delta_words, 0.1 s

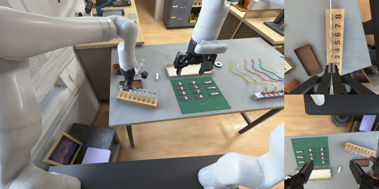R 196 365 396, 0 100 0, -100 0 -6, 85. L -66 535 474, 0 100 0, -25 0 -97, 1. Camera 659, 0 79 61, 100 0 0

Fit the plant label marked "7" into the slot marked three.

L left 1 down 6 tipaway 0 close 1
